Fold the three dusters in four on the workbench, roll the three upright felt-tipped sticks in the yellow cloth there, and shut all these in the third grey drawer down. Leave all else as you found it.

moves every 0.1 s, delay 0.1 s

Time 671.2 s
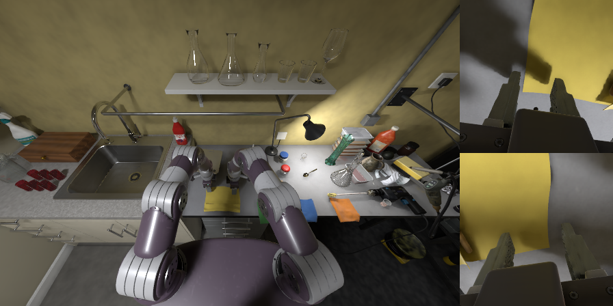C548 R507719369501600499500501600060e519604332 L468719370500600499501499400040e462602334 E500548

R501499499501500501497 L500499499
hold
R500499500500500500497
R500499499
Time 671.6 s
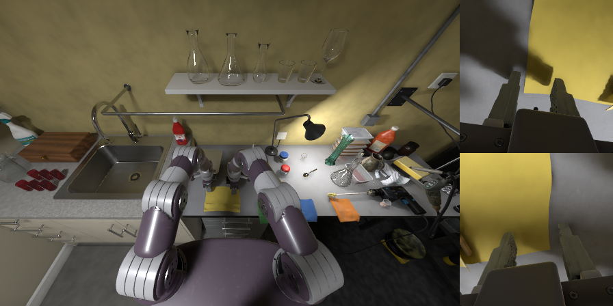C548 R507720369500600500500500600054e519604332 L468719370500600499500499400040e462603334 E500548

R500499499500500500497
hold
R501499499500500500497
hold
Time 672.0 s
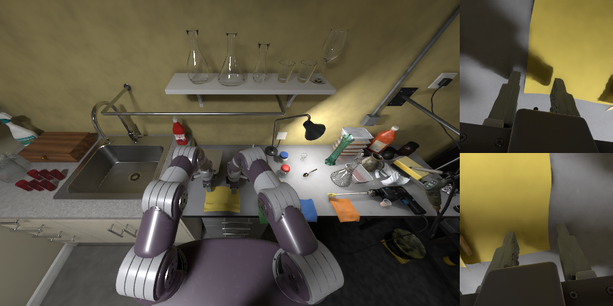C548 R507720369500600499500501600048e519604332 L468719370500600500501500400040e462603334 E500548

R500499499500500500495
R500502499 L500502499
R500505499 L500505499
R501506499 L501506499
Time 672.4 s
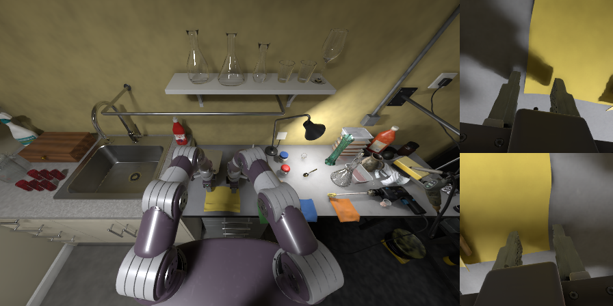C548 R507720369500600499500501600040e519605332 L468720370500600500501500400040e462603334 E500548

R501506499 L501505499
R500504499 L500504500
R500502499 L500503499
R500502499 L500502499
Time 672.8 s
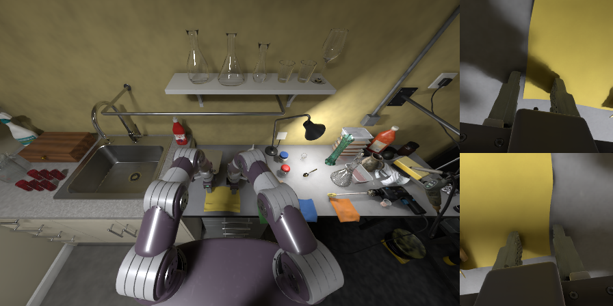C548 R507723369500600499500501600040e519607332 L468722371500600499501499400040e462606334 E500548

hold
hold
R501501499500500500496 L500501499500500500496
hold
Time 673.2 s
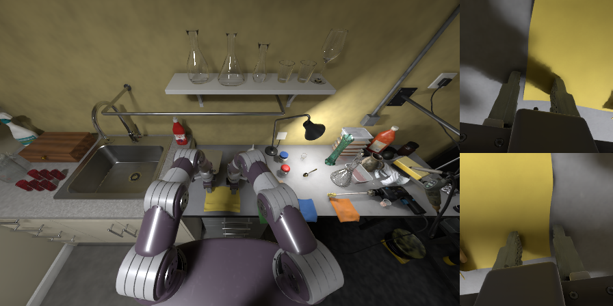C548 R507723369500600499500501600040e519608333 L468723371500600499501499400040e462606335 E500548

hold
hold
R500501499501500500497
R500501499501500500509
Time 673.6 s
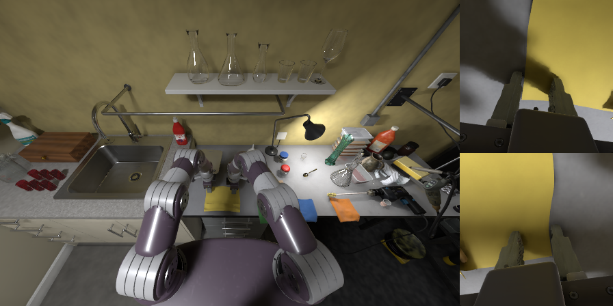C548 R507723369500600499500501600036e519608333 L468723371500600499501499400036e462606335 E500548

R500501499500500500497 L500500499500500500496
hold
hold
hold
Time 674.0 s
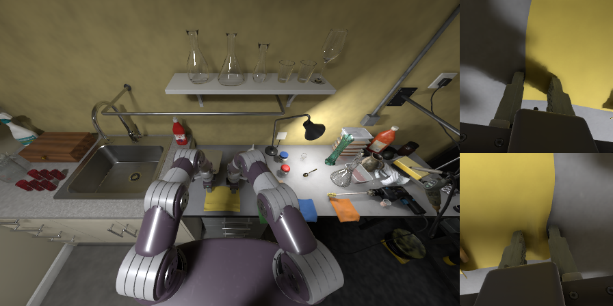C548 R507723369500600499500501600031e519608333 L468723371500600499501499400032e462606335 E500548

R501501499501500500497 L501500499501500500496
hold
R501501499500500500500
hold
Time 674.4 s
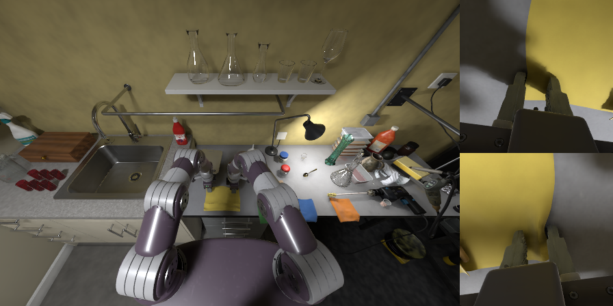C548 R507723369500600500500500600028e519608333 L468723371500600500501500400028e463606335 E500548

R501501499500500500496 L500501499500500500496
hold
hold
hold
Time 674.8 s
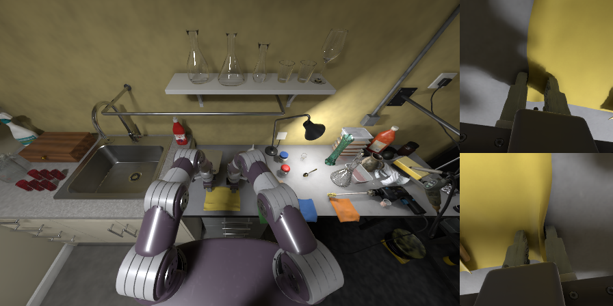C548 R507723370500600499500501600024e519608333 L468723371500600499500499400024e463606335 E500548

hold
hold
hold
L500500499501500500500
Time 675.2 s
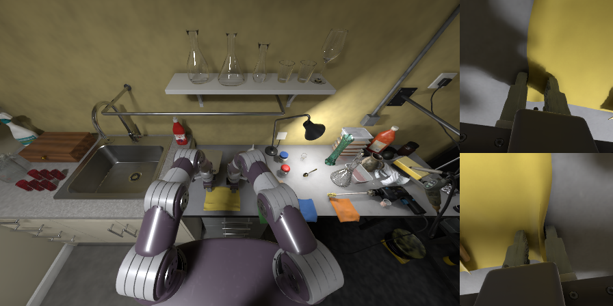C548 R507723370500600499500501600024e519608333 L468723371500600499501499400024e463606335 E500548

R500501499500500500497 L500500499502500500497
L500500500502500500500
hold
L500501499501500500497
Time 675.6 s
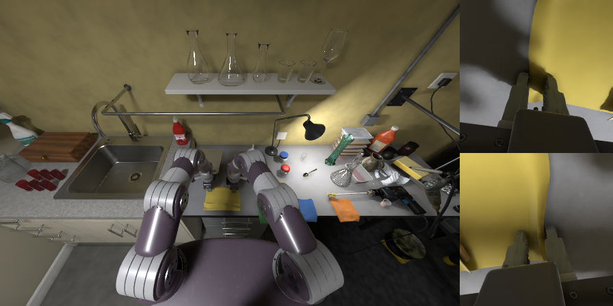C548 R507723370500600499500501600024e519608333 L468723371500600501500501400022e463606334 E500548

L501501499500500500490
hold
L500501499500500500509
hold
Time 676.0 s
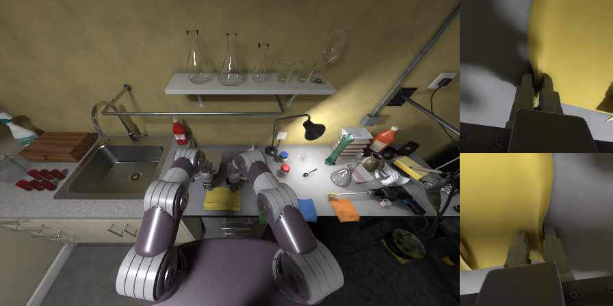C548 R507723370500600499500501600021e519608333 L468723371500600501500501400016e463606334 E500548

hold
R501501499500500500497 L500501499501500500497
hold
hold
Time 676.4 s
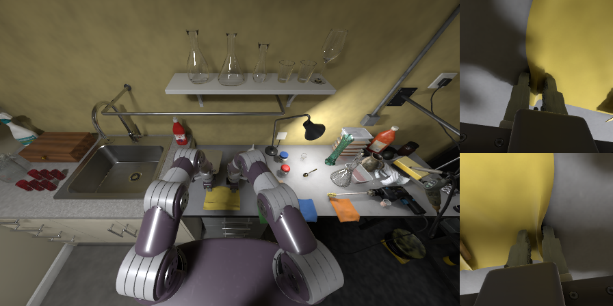C548 R507723370500600499500501600018e519608333 L468723371500600502501502400018e463606334 E500548

hold
hold
hold
hold
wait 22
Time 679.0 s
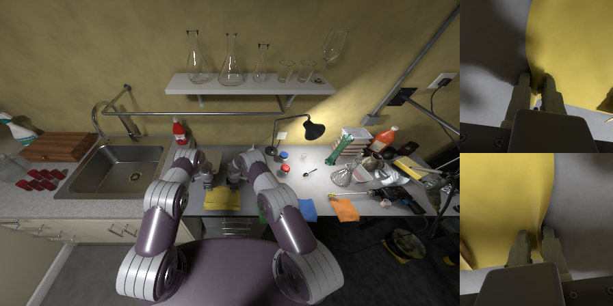C548 R507723370500600499500501600018e519608333 L468723371500600502501502400018e463606334 E500548

hold
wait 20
R500501498501500500497 L500501499500500500497
hold
R500501499500500500500
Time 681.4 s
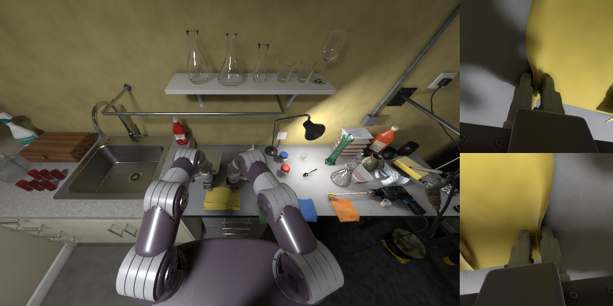C548 R507723369500600500500500600015e519608333 L468723371500600501501501400015e463606334 E500548

hold
hold
hold
hold
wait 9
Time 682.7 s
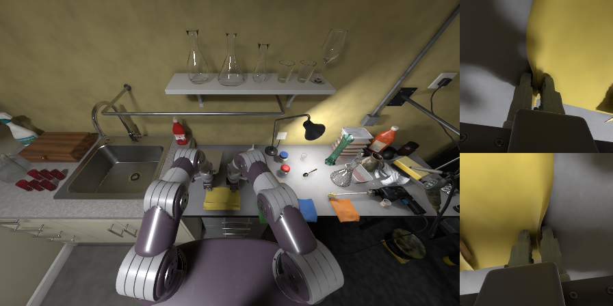C548 R506723369500600499500501600015e519608333 L468723371500600501501501400015e463606334 E500548

hold
hold
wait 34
R501501499500500500497 L500501499500500500497
hold
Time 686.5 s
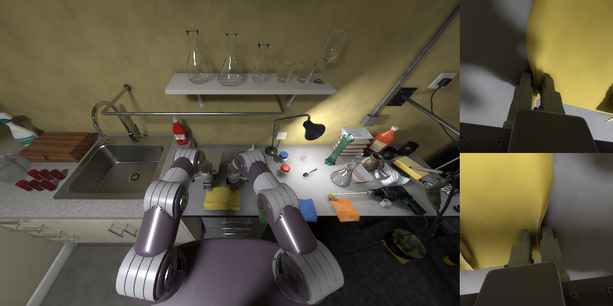C548 R506723369500600499500501600015e519608333 L468723371500600501501501400015e463606334 E500548

hold
hold
hold
hold
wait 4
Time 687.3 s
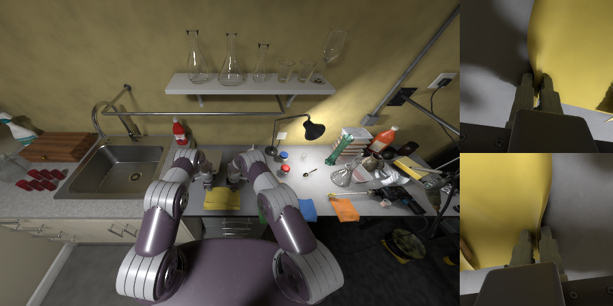C548 R507723370500600499500501600012e519608333 L468723371500600501501501400012e463606334 E500548

hold
hold
hold
hold
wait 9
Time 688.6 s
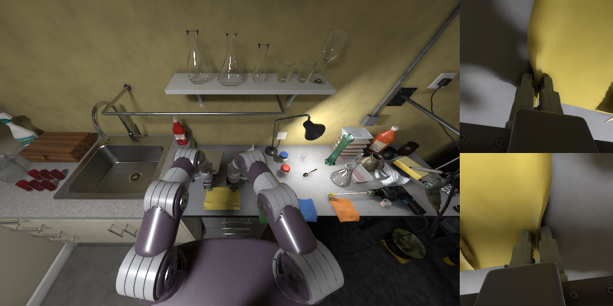C548 R507723370500600499500501600012e519608333 L468723371500600501501501400012e463606334 E500548

hold
hold
hold
hold
hold
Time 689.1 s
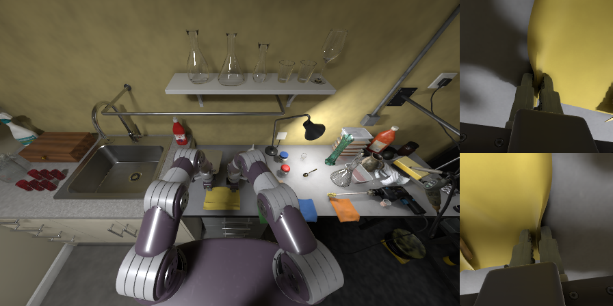C548 R507723370500600499500501600012e519608333 L468723371500600501501501400012e463606334 E500548

hold
hold
hold
hold
hold
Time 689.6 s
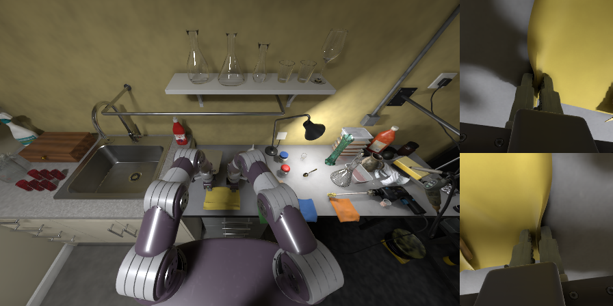C548 R507723370500600499500501600012e519608333 L468723371500600501501501400012e463606334 E500548

hold
hold
hold
hold
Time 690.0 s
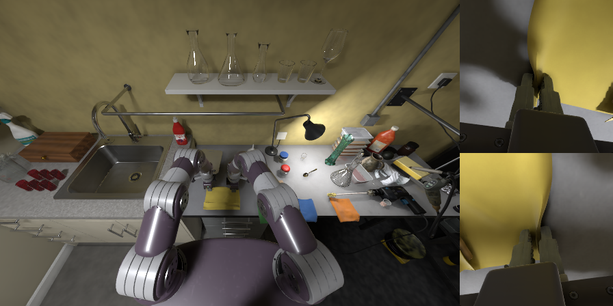C548 R507723370500600499500501600012e519608333 L468723371500600501501501400012e463606334 E500548

hold
hold
hold
hold
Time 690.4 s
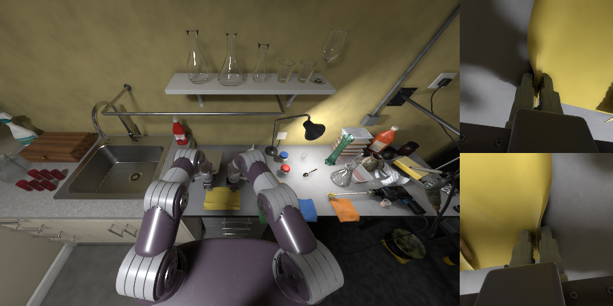C548 R507723370500600499500501600012e519608333 L468723371500600501501501400012e463606334 E500548

hold
hold
hold
hold
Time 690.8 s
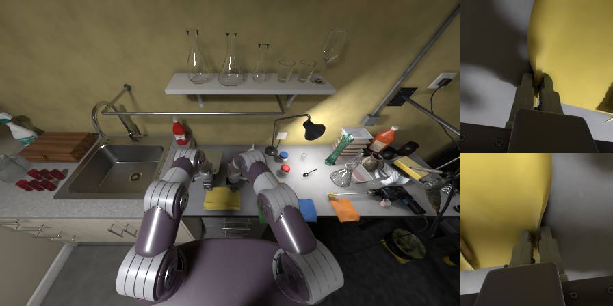C548 R507723370500600499500501600012e519608333 L468723371500600501501501400012e463606334 E500548

hold
hold
hold
hold
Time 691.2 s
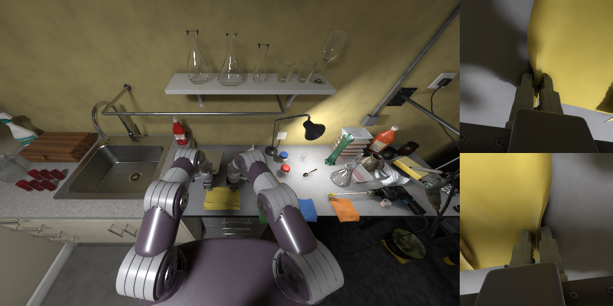C548 R507723370500600499500501600012e519608333 L468723371500600501501501400012e463606334 E500548

hold
R500501499500500500494 L500501499500501500494
R500501499500500500494 L500501499500501500494
L500501499501500500495
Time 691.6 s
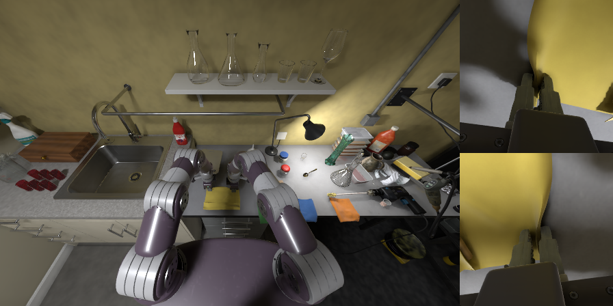C548 R507723370500600499500501600008e519608333 L468723371500600501500501400010e463606334 E500548

R501501498500500500495
hold
hold
hold
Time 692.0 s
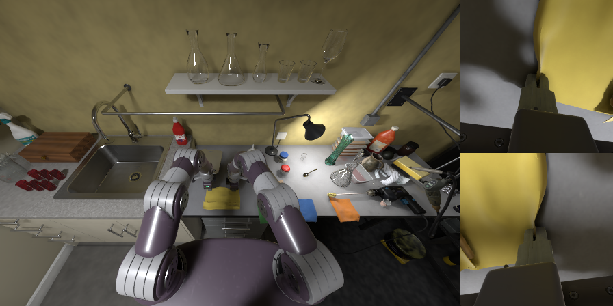C548 R507723370500600499500501600002e519608333 L468723371500600502500502400003e463606334 E500548

hold
hold
hold
hold
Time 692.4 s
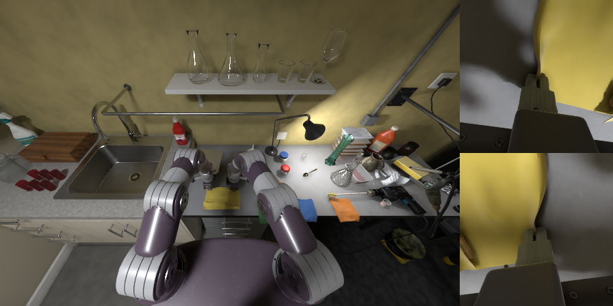C548 R507723369500600499500501600002e519608333 L468723371500600502500502400003e463606334 E500548

hold
hold
hold
hold
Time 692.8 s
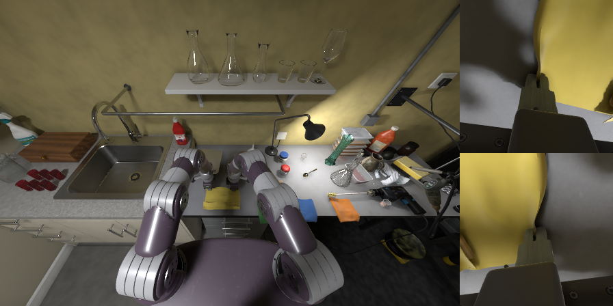C548 R507723369500600499500501600002e519608333 L468723371500600502500502400003e463606334 E500548

hold
hold
hold
hold
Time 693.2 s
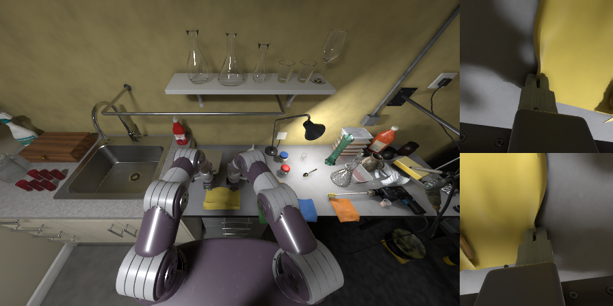C548 R507723369500600499500501600002e519608333 L468723371500600502500502400003e463606334 E500548

hold
hold
hold
hold
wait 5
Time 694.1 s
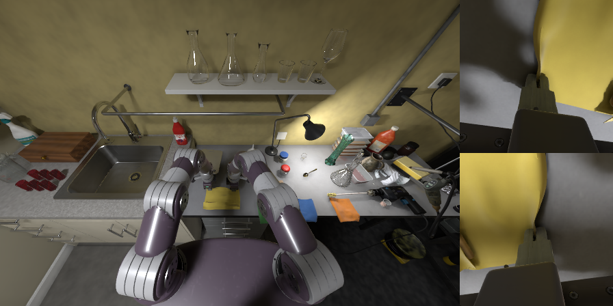C548 R507723369500600499500501600002e519608333 L468723371500600502500502400003e463606334 E500548

hold
hold
hold
hold
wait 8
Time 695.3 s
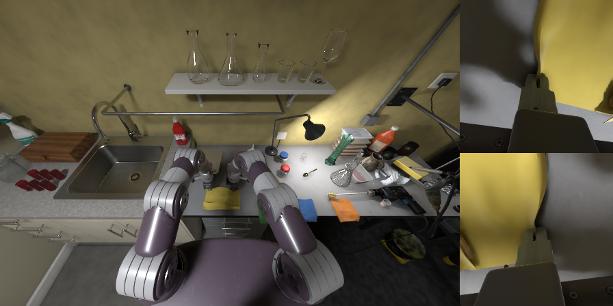C548 R507723369500600499500501600002e519608333 L468723371500600502500502400003e463606334 E500548

hold
hold
hold
hold
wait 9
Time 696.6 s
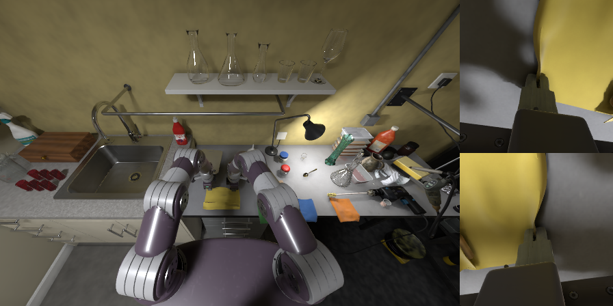C548 R507723369500600499500501600002e519608333 L468723371500600502500502400003e463606334 E500548

hold
R500499499 L500498500
R500497500 L500496500499500500500
R500496504 L500495504
R501495508501500500500 L501495507
R501496509 L501496509
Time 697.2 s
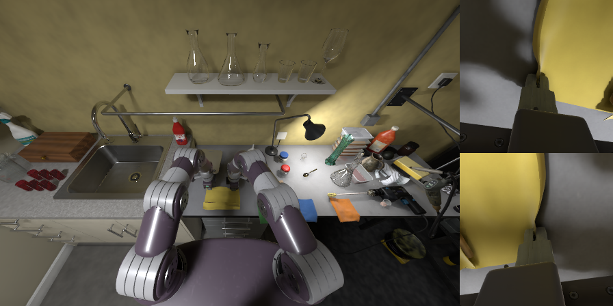C548 R507722370500600499500501600002e519607333 L468722371500600501500501400002e463605334 E500548

R500496509 L500496508499500500500
R500494505 L500493505
R500490500 L500490500
R500487496500500500500 L500487496499500500500
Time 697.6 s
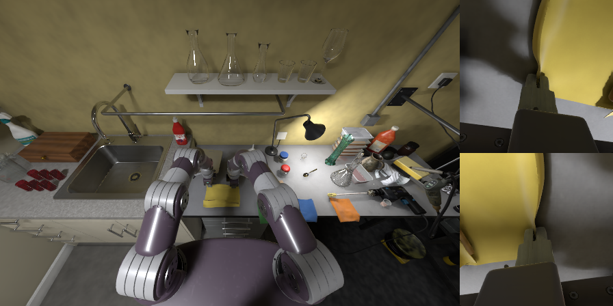C548 R507721374500600500500500600002e520608333 L468720375500600500500500400002e462606334 E500548

R500486494499500500500 L500485495
R500486494 L500485495
R500487494499500500500 L501486494499500500500
R501488494 L501487493
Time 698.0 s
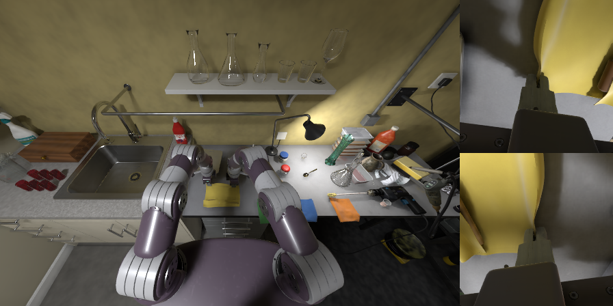C548 R507715372500600499500501600002e520602332 L468714374500600499500499400002e462600334 E500548

R501489493499500500500 L500488492
R501489491 L500489491499500500500
R500490490499500500500 L500489490
R500490490 L501489490499500500500
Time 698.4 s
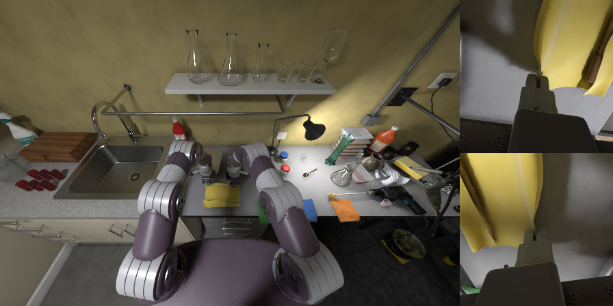C548 R507710369500600498500502600002e520596331 L468709371500600498500498400002e462594332 E500548

R501491490499500500500 L501490489
R501492490 L500491489499500500500
R501492489499500500500 L500492489499500500500
R500492488 L500492488
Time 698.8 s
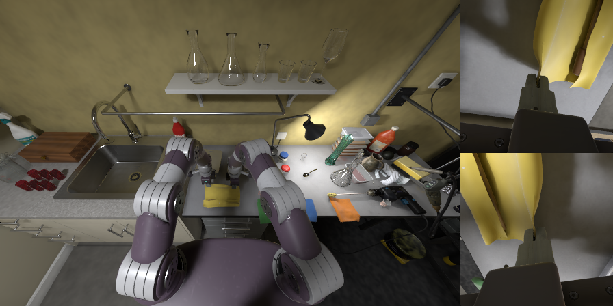C548 R507707366500600497500503600002e519591330 L468705366500600497500497400002e462589330 E500548

R500493488499500500500 L501492487499500500500
R500494488 L501493487
R500495488499500500500 L500495486499500500500
R501496487 L500497486
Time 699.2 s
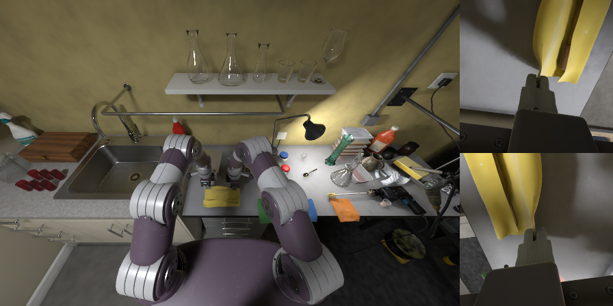C548 R507704361500600496500504600002e519587328 L468702361500600496500496400002e462584328 E500548

R501498487499500500500 L501497487499500500500
R500499487499500500500e500499498 L501498486498500500500e501495501
R500499487 L500498486
R501498488499500500500 L500499487
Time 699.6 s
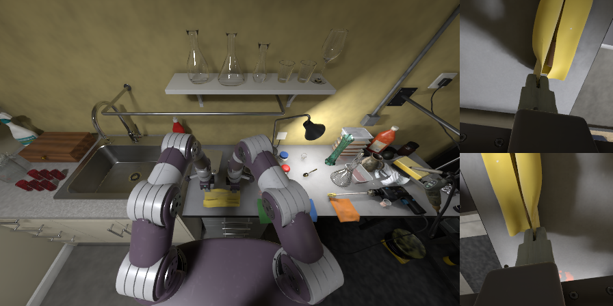C548 R507703356500600495500505600002e519585326 L468701356500600494501494400002e463582327 E500548

R501499489 L501499488
R500499491499500500500 L501499490499500500500
R500499494 L500500494
R501499496 L500500496
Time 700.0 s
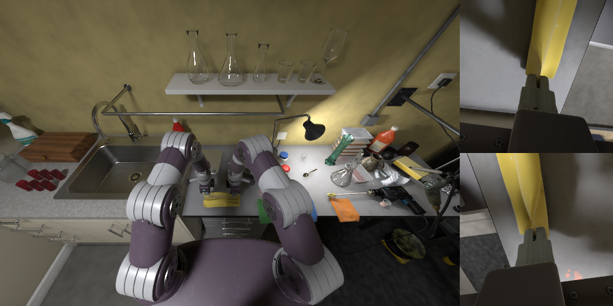C548 R507703351500600494500506600002e518583325 L468701351500600493500493400002e463580327 E500548

L500499498
hold
hold
hold
R500500497 L500499497
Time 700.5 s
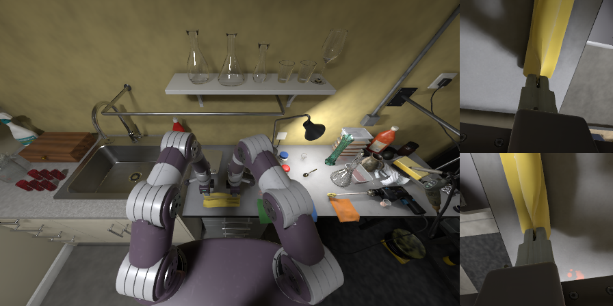C548 R507703350500600493500507600002e518583325 L468701350500600493500493400002e463580326 E500548

R500500495 L500499494
R500499492499500500500 L501500492499500500500
R500499490 L501500490
R500500490499500500500 L500501488499500500500
